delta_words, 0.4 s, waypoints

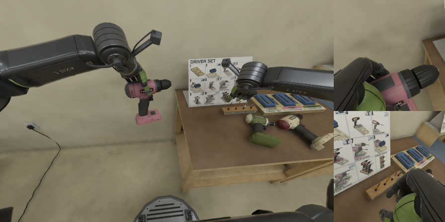R 317 354 434, -10 97 22, 84 -4 55, 13, tips 15 27 125, 15 66 126, 6 44 74, -10 40 66, -21 39 59. L -78 267 385, 32 95 4, 34 -8 -94, 44, tips 14 -15 124, 20 -75 125, 3 -73 125, -13 -71 122, -28 -74 109. Base. Camera 541, 0 71 70, 100 0 0

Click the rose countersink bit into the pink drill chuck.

R right 95 down 10 away 22 tipnear 9 ccw 10 open 1t500500500i499501500m500500500r500500500l500500500 L left 14 down 1 near 44 tipaway 8 cw 3 tipright 2 close 15t502454482i500526493m501515495r501508498l501504500 B500500500
